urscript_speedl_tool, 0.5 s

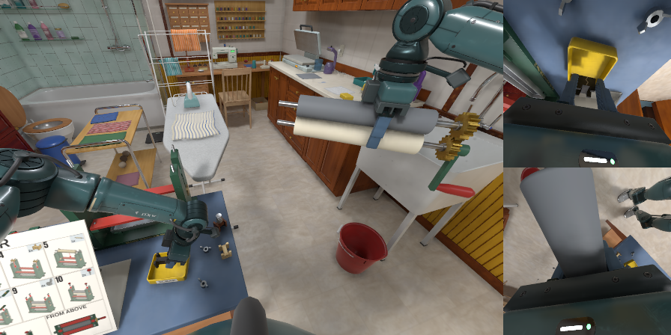R 267 217 386, 0 100 0, -33 0 -94, 48. L -237 570 291, -48 88 -4, 10 1 -99, 33. Base. Camera 624, 0 62 78, 100 0 0

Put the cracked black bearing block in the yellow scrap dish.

speedl(in_tool([0.000, 0.000, 0.000, 0.00, 0.00, 0.00]), a=5) # right
rq_move(168) # right
speedl(in_tool([0.036, 0.002, 0.060, 0.00, 0.00, 0.00]), a=5) # left
rq_move(255) # left
set_base([0.000, 0.000, 0.000])
